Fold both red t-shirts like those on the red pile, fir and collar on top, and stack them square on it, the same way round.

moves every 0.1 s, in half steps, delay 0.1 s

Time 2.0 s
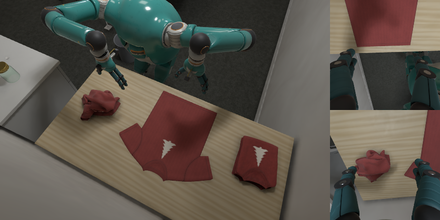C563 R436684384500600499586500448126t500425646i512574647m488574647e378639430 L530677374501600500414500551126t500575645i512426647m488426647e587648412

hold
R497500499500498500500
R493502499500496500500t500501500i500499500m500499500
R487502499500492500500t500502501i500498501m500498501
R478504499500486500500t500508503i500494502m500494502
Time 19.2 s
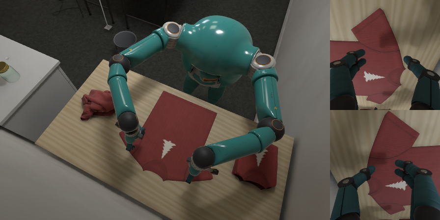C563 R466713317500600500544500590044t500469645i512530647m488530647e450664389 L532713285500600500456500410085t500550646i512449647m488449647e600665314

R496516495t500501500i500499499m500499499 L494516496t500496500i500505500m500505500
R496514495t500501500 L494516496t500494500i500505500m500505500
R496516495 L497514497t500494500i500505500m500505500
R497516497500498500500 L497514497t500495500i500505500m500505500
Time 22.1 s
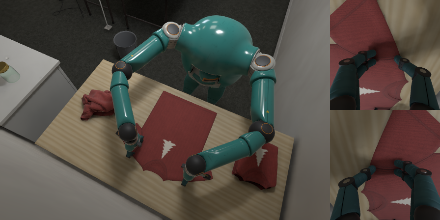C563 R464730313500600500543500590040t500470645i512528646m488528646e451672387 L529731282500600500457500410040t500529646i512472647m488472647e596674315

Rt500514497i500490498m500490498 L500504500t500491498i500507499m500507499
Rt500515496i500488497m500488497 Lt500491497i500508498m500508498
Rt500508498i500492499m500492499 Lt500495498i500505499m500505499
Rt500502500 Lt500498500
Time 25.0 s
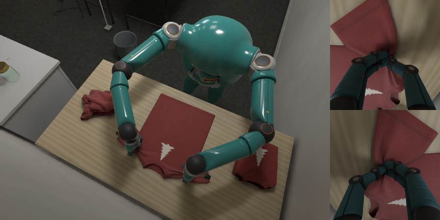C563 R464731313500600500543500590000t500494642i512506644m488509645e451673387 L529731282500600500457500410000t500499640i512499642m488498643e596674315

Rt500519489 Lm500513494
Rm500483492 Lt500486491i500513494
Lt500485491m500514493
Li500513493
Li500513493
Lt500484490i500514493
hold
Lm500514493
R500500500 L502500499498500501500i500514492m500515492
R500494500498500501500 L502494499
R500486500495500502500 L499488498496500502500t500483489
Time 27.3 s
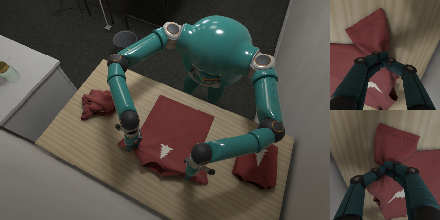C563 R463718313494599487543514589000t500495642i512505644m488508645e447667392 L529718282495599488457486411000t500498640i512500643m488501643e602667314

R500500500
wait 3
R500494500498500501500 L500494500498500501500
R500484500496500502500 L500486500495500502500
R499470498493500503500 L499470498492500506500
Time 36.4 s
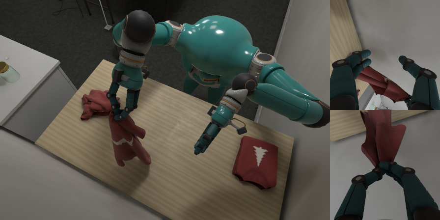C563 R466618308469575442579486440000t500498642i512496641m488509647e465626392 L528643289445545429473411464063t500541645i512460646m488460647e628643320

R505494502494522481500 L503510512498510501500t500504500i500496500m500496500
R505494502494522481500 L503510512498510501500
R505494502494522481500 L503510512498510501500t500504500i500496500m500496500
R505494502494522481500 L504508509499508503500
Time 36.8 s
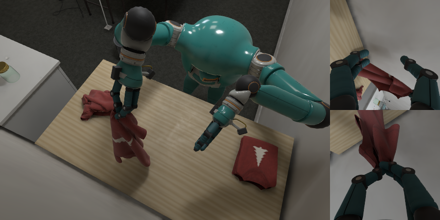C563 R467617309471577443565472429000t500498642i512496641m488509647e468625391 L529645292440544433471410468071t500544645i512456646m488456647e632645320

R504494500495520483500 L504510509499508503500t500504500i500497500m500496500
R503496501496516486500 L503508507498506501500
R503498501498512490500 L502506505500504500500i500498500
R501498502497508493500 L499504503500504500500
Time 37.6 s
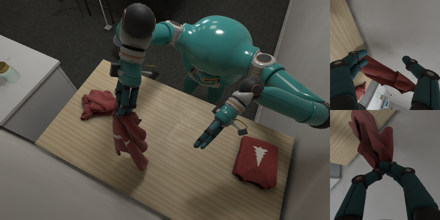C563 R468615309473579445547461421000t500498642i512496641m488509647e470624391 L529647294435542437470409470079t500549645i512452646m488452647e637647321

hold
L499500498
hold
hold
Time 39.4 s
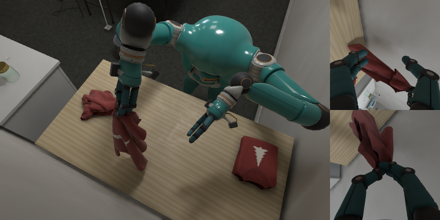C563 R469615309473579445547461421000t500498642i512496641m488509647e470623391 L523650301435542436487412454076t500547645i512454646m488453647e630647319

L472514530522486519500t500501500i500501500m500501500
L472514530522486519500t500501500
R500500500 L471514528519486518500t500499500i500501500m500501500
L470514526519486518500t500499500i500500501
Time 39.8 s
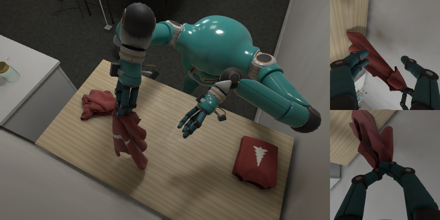C563 R469615309473579445547461421000t500498642i512496641m488509647e470623391 L517653308436543437505420441073t500546645i512456646m488455647e620648317

L468516527522488519500i500501500
L468514525522488519500t500499500i500501500m500501500e456504500
L467514524520486520500i500500499
L466514522520486520500t500496500i500502500m500503500
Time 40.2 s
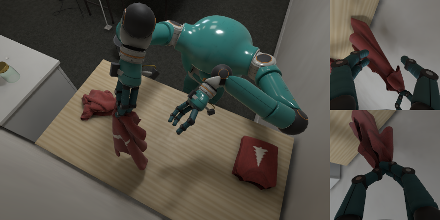C563 R469616309473579445547461421000t500498642i512496641m488509647e470623391 L510656314436544437522432430071t500545645i512457647m488456647e611650316

L465518520521488517500t500498500m500502500
L465516520521488517500t500496500i500504500m500503500
L464514523519486518500t500499500i500501500m500501500
L463514521520486520500m500501500
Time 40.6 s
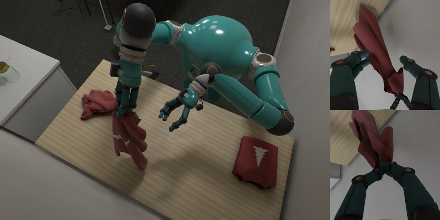C563 R469616309473579445547461421000t500498642i512496641m488509647e470623391 L502659318436544437538447424066t500542645i512459646m488458647e600653316

L463516521520488520500t500499500i500501500
L465518520519488518500t500500501m500501500
L463518521521486517500t500499500e457514511
L463516521522486519500m500502500e459514512
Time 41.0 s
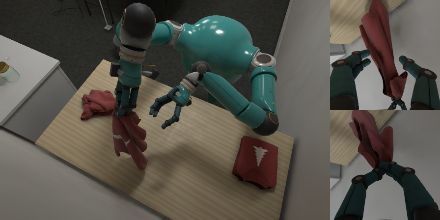C563 R469616309473579445547461421000t500498642i512496641m488509647e470623391 L493663324436544437554467422064t500541646i512460646m488459647e587658318

L463516521520486520500m500501500
L464518518519488518500t500496500i500503500m500503500
L464516518518488516500t500499500i500502500m500502500
L470514516515490515500t500497500i500503500m500503500
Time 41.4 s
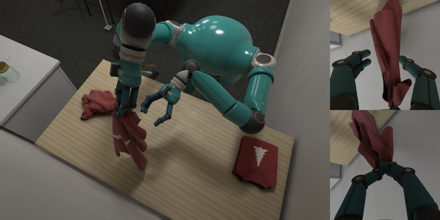C563 R469615309473579445547461421000t500498642i512496641m488509647e470623391 L486667327436545437564485425062t500539645i512461646m488460647e580661320

L477510512512492512500t500501500i500500501m500501500
L484508509508494508500i500500501
L491504504504496505500i500499500
L495502502
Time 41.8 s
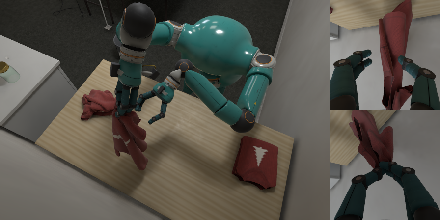C563 R469615309473579445547461421000t500498642i512496641m488509647e470623391 L480669330437545437570499429060t500539646i512462647m488462647e573665323

hold
hold
hold
L498502496i500501500
L495504494t500498500i500503500m500502500
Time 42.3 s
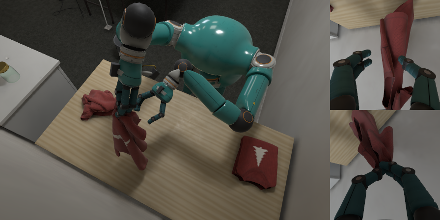C563 R469615309473579445547461421000t500498642i512496641m488509647e470623391 L480669330436545437570500429060t500539646i512461647m488462647e573665323

L487508486t500496500m500503500
L481512482t500497500i500503500m500503500
L475516478t500498500
L471518474t500494499i500505499m500505499
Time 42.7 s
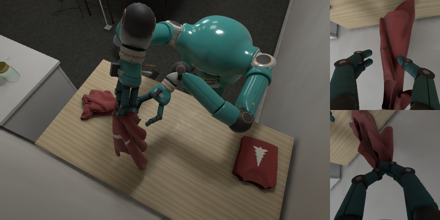C563 R469615309473579445547461421000t500498642i512496641m488509647e470623391 L477671328436545437570500429055t500536646i512464647m488464647e573666323

L471516474t500499500i500501500m500501500e496504502
L471516474t500496500i500503500m500503500
L473516473i500503500m500503500
L473518473t500495500i500505500m500505500
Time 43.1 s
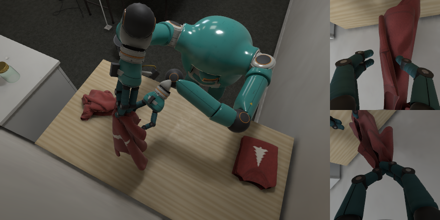C563 R469616309473579445547461421000t500498642i512496641m488509647e471624391 L471675322437545437570499429049t500533645i512467646m488467646e571668324

L474516476t500496500i500505500m500505500
L478512481t500497500i500505500m500504500
L485510487t500497500i500502500m500502500
L491506491t500499500i500502500m500502500
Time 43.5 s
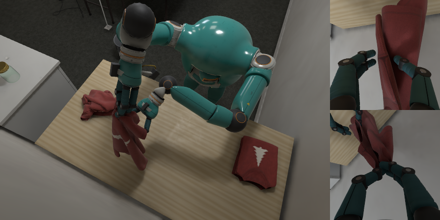C563 R469615309473579445547461421000t500498642i512496641m488509647e471623391 L465678316436545437570499429039t500528645i512472646m488472646e569670325

L496502495t500496500i500502500m500503500
Lt500501500i500501500m500501500
Lt500501500
Lt500499500i500501500m500501500
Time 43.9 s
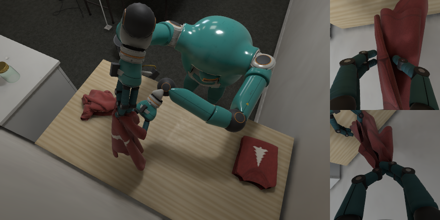C563 R469615309473579445547461421000t500498642i512496641m488509647e471623391 L464679315436545437570499429034t500526645i512474646m488475646e569671326

Lt500493498i500504499m500504499
Lt500498500i500501500m500501500
Lt500495499i500504499m500504499
Lt500493498i500506499m500506499
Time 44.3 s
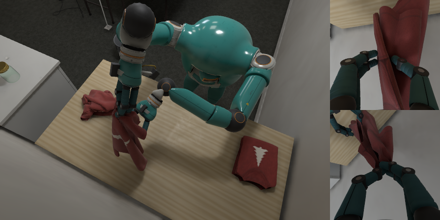C563 R469615309473579445547461421000t500498642i512496641m488509647e471623391 L464679315436544437570499429029t500523644i512476646m488477646e569671326

Lt500494498m500505499
Lt500493498i500506499m500506499
Lt500496500
Lt500496499i500505499m500505499
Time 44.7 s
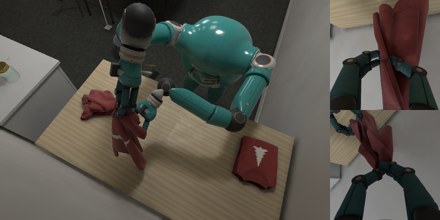C563 R469615309473579445547461421000t500498642i512496641m488509647e471623391 L464679315436544437570499429015t500515643i512483645m488483645e569671326

Lt500496500m500504500
Lt500496499i500504499m500504499
Lt500496500i500504500m500504500
Li500504500m500504500
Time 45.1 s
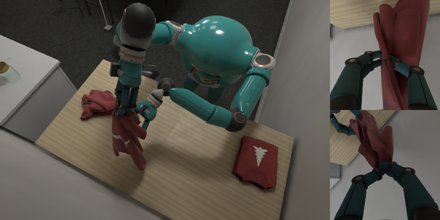C563 R469615309473579445547461421000t500498642i512496641m488509647e471623391 L464679315436544437570499429007t500511642i512487644m488487644e569671326

Lt500497500i500504500
Lt500496499i500504499m500504499
Lt500496499i500504499m500504499
Lm500504499
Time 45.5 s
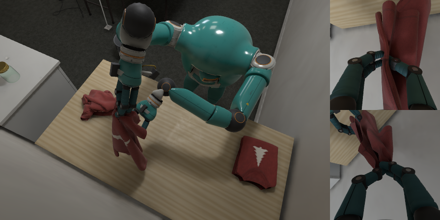C563 R469615309473579445547461421000t500498642i512496641m488509647e471623391 L464679315436544437570499429000t500508642i512491644m488490644e569671326

hold
Lt500496499m500504499
hold
Li500504500
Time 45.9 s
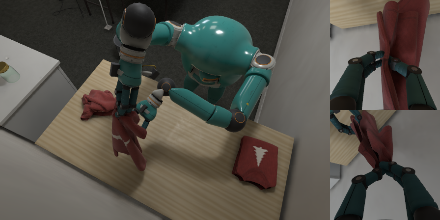C563 R469615309473579445547461421000t500498642i512496641m488509647e471623391 L464679315436544437570499429000t500508643i512491644m488491645e569671326

Lt500495498i500504499m500505498
Li500505499
hold
hold
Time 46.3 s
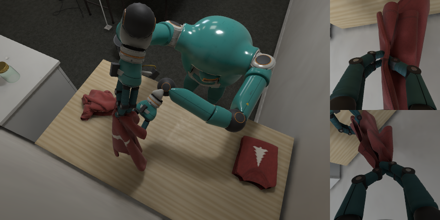C563 R469615309473579445547461421000t500498642i512496641m488509647e471623391 L464679315436544437570499429000t500507643i512492645m488491645e569671326

Lm500506498
hold
hold
Lt500494498i500505498
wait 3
Lm500506498
R500500500501498502500 L502500499
R500500500502496504500 L505498498499502498500
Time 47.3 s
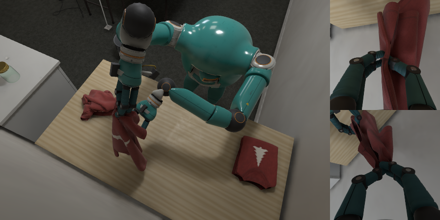C563 R469615309473579445548461421000t500498642i512496641m488509647e471623391 L464679315436544437570499429000t500507643i512492645m488491645e569671326

R499502498501492508500 L513496494498504495500
R499502498503488512500 L518492492496504491500t500494497
R497504499504482514500 L523490488494506487500
R497504499505478517500 L527488486492508486500
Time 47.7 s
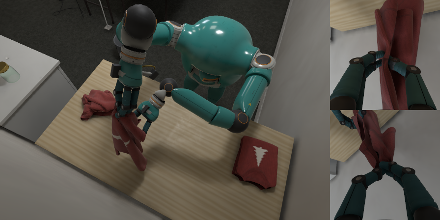C563 R468616309472578444556466424000t500498642i512496641m488509647e470624391 L467678314437546438568494427000t500507643i512492645m488492646e571669324

R497504497506476519500 L528486485491508484500e527472488
R497502497507476521500 L529484483490508483500e524472489
R496504500507476521500 L529482483491508484500e522478490
R496506500507476521500 L530486484491508484500e526478490
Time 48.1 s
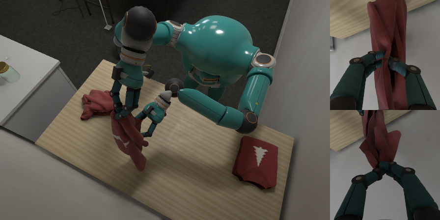C563 R467617308471577443573479435000t500498642i512496641m488509647e468624392 L474675310439550438562481424000t500507643i512492645m488492645e576664322

R497502499506476519500 L529478483491508484500e525474491
R497506497506476519500e491506504 L529482483491506484500
R496508495507476521500 L529484483490506483500
R497500499504476520500 L528472483491508484500
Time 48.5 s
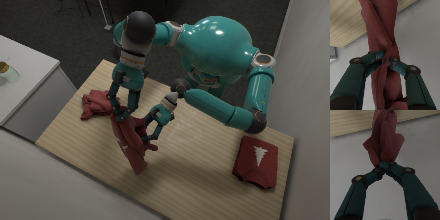C563 R467618308469575441586495449000t500498642i512496641m488509647e466626392 L481671306442552438555469423000t500507643i512492645m488492645e582660320

R497510499506476519500 L529486483493508484500i500505498
R497504497506476519500 L529480483491508484500
R497506497507476521500t500519488 L529478483491508484500
R497506499507476521500 L528478483491508484500
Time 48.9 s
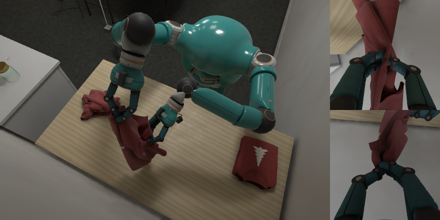C563 R466619307469573439593510465000t500498642i512496641m488509647e463627393 L487667303445556438545457422000t500507643i512492645m488492645e587655319

R497506499506476519500 L529478481491508484500
R497506497506476519500 L529476481490506483500
R498506496507476521500 L529476483490506483500
R497506499507478521500 L529476483491508484500
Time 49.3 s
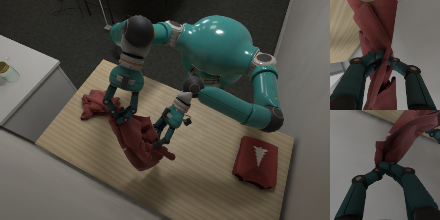C563 R465620307469571437595527484000t500498642i512496641m488509647e461628394 L494662299449558437535447423000t500507643i512492645m488492645e592651318

R497506499508478523500 L529476481491508484500
R497506497508478523500 L527474481491508484500
R497506497508478523500t500519488 L527474481491508484500
R497506497508480523500 L528472479491508484500
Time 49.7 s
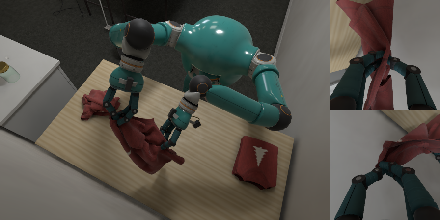C563 R465622306468570436590543502000t500498642i512496641m488509647e460629395 L500656295452560436523438425000t500507643i512492645m488492645e596647319

R498506496506480524500 L526472480491508484500
R497508497506478524500 L526472480491508484500
R497508499508478523500 L527470477490506483500
R497506499508480523500 L525468478490506483500
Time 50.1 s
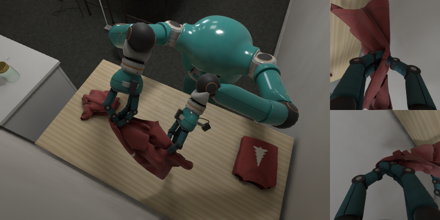C563 R464623306466567434579558518000t500498642i512496641m488509647e458630396 L506650290455561435510431429000t500507643i512492645m488492645e600643319

R499506498508478523500e493498510 L525468478491508484500
R497508497508478523500 L527466477491508484500
R497508497507478521500 L526466475491508484500
R497508497507478521500 L524464476491508484500
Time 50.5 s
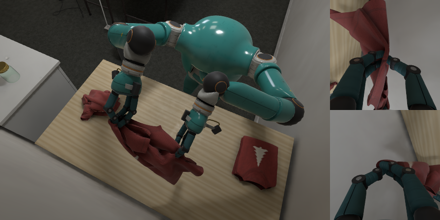C563 R463625305465565432564569534000t500498642i512496641m488509647e456630398 L512643285460562433497426433000t500507643i512492645m488492645e603639320

R497508497508480523500m500477488 L524466476491508484500
R497508499508480523500 L524464476491508484500
R497508499508480523500 L524464476489506485500
R497508497507480521500 L523466477489506485500
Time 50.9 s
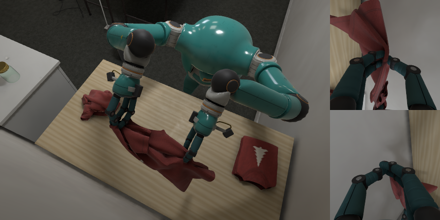C563 R463627304465563431542577548000t500499642i512496641m488508647e454632399 L518634279463562431483422440000t500507643i512492645m488492645e604634322

R497508497505482517500 L520470480492506488500
R497506499505486515500 L517476484495504489500i500505498
R500504500502492510500 L511482491495504494500
R498502501502496505500 L505490496497502497500
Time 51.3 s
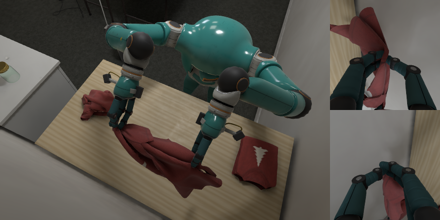C563 R463628304466561429528579555000t500499642i512496641m488508647e453633400 L522629276466562429474421444000t500507643i512492645m488492645e605632324

L503496497
hold
R500500500500500500500
hold
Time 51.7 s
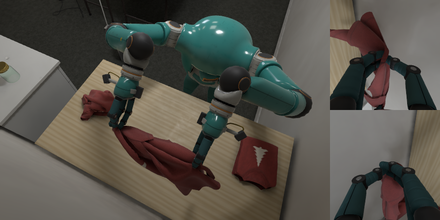C563 R462628304466562429527579556000t500499642i512496641m488508647e453633400 L522628275466561429474421445000t500507643i512492645m488492645e605632324

hold
hold
hold
hold
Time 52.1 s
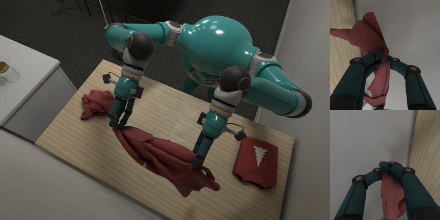C563 R463628304466562429527579556000t500499642i512496641m488508647e453633400 L522628275466561429474421445000t500507643i512492645m488492645e605632324

hold
hold
hold
hold
R498498501499502498500 L498502501
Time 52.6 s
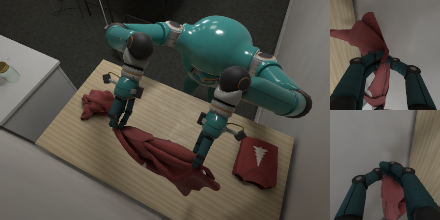C563 R463628304466562429527579556000t500499642i512496641m488508647e453633400 L522628275466561429474421445000t500507643i512492645m488492645e605632324

L497506503501500502500
R500498500498506495500 L492512508504498505500
R503496501496510491500 L491516510505496506500
R503494501496512486500 L485522515506496508500
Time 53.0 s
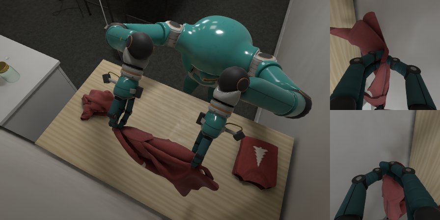C563 R462628304466562429530579554000t500499642i512496641m488508647e453633400 L521630276465562429475421443000t500507643i512492645m488492645e605632323

R503494501495516483500 L482528519506494513500
R503492503494518481500 L478532521507494515500
R503492503493520479500 L477534521509494516500e498510495
R503492503492522477500 L476534524511492515500
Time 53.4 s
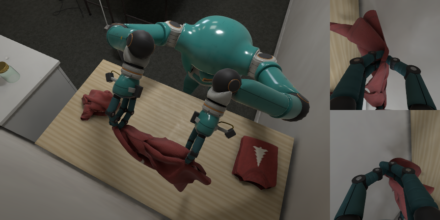C563 R463626305465564431548575545000t500499642i512496641m488508647e455632398 L517636280462561431486422439000t500507643i512493645m488492645e604636322

R502492504492522477500 L476534524511492515500
R501492502492520477500 L475534522509494516500
R503492501493520479500 L477532521509494516500
R505492502493520479500 L475534522509492516500
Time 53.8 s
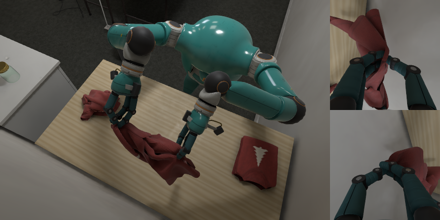C563 R463625305466566433567567532000t500499642i512496641m488508647e456631397 L511644285459562433499426433000t500507643i512493645m488492645e603639320

R503492503492520477500 L475530522509492516500
R502492504492522477500e507490501 L475530522509492516500
R503492503492522477500 L475530522509492516500
R505492502493520479500 L475528522509494516500
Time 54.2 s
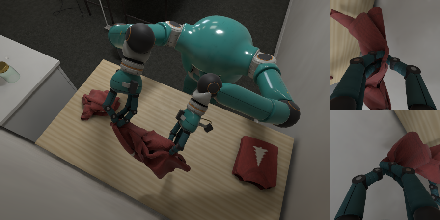C563 R464623306466567434580557518000t500499642i512496641m488508647e458630396 L506650290456561434511431429000t500507643i512493645m488492645e600642319

R503494501493520479500 L473528523509494516500
R501494502492520477500 L474526520509492516500
R502494504492520477500 L474526520509492516500
R503494503492522477500 L473524519509492516500
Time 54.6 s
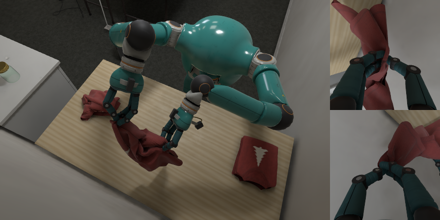C563 R465622306468569435590544502000t500499642i512496642m488508647e459629396 L500656294452560436523438425000t500507643i512493645m488493645e597646319

R503492503493522479500 L473524519509492516500
R503492503493522479500 L471524519509494516500
R503494503493522479500 L473522519509494516500
R503494503494524481500 L474522520509492516500m500505498
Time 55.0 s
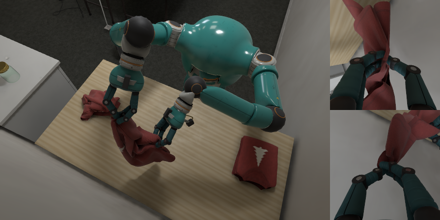C563 R465620307469571437595527484000t500499642i512496642m488508647e461628395 L494662299448558437534446423000t500507643i512493645m488493645e593650318

R503494501494524481500 L474522520509492516500
R503494501494522481500 L471520519509492516500
R503496503493524479500 L471520517509492516500
R503494503493524479500 L471520519509492516500e480512504
